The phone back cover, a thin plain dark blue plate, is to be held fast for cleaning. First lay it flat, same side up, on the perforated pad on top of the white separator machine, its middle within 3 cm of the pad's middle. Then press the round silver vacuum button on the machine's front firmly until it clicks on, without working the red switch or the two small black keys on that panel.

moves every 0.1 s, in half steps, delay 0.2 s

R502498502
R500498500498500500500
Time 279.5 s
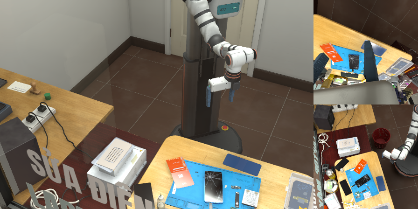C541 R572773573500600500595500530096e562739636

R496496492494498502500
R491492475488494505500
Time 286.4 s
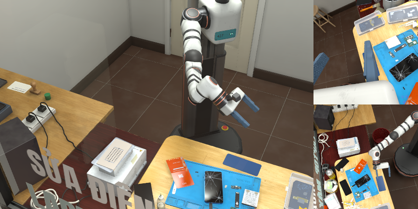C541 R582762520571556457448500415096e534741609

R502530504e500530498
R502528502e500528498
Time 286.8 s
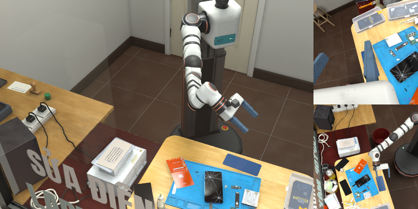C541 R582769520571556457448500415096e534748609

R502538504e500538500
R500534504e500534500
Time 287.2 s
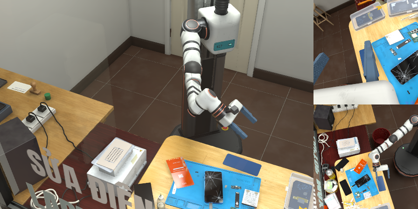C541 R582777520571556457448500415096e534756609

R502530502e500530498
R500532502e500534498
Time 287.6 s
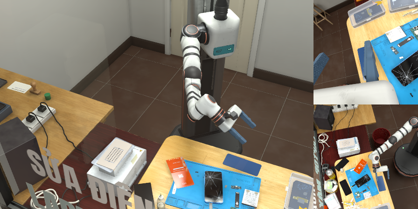C541 R582784520571556457448500415096e534763609

R502532504e502532498
R502530504e500530498
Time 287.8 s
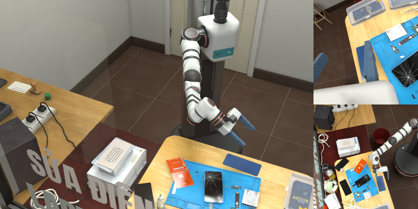C541 R582789520571556457448500415096e534768609

R500528502e500528498
R500532502e500532498
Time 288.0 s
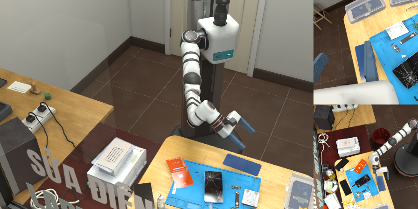C541 R582793520571556457448500415096e534774609

R502536504e500536498
R502534504e500534500
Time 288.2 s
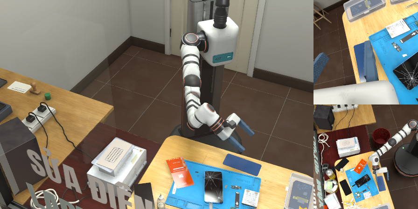C541 R582796520571556457448500415096e534775609

R502528502e500530498
R502534502e500534498
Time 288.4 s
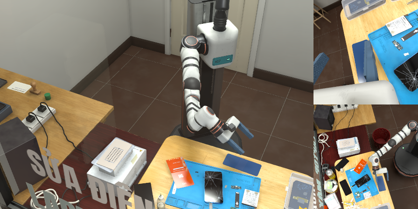C541 R582800520571556457448500415096e534779609

R502538504e500538500
R500534504e500534500
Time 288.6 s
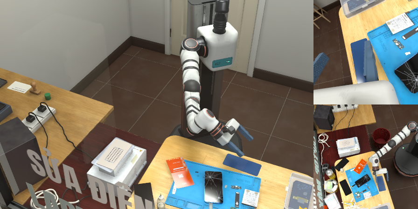C541 R582805520571556457448500415096e534785609

R500526502e500528498
R502530502e500532498
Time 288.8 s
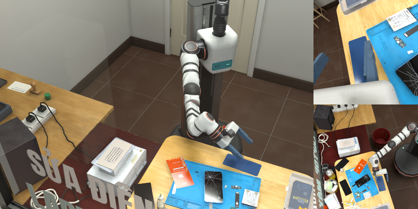C541 R582808520571556457448500415096e534787609

R502534504e502538498
R502532504e500536500
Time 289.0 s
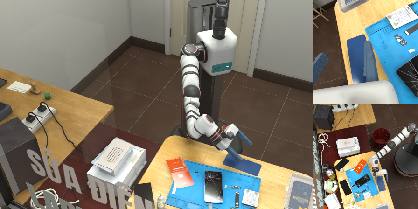C541 R582811520571556457448500415096e534790609

R500524502e500528498
R500516502e500520498
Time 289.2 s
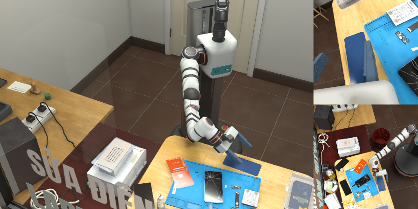C541 R582815520571556457448500415096e534795609

R502510504e500514498
R502504504e500506498
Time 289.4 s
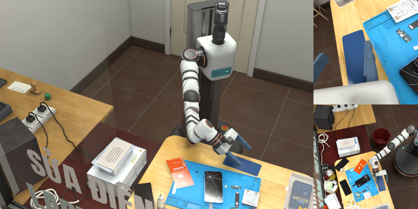C541 R582818520571556457448500415096e534798609

hold
R500500502
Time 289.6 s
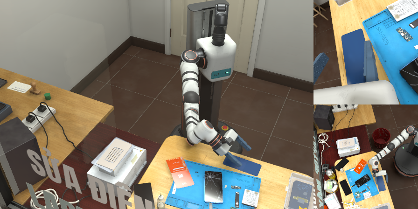C541 R582819520571556457448500415096e534800609

hold
hold
R502498502500500500485
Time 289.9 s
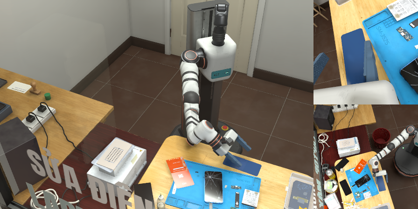C541 R582819520571556457448500415096e534800609

R502502502
R500506504500498500500
R498508504
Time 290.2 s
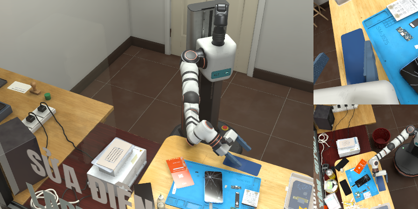C541 R582819520571556457448500415096e534800609

R498508502
R500508502500498502500
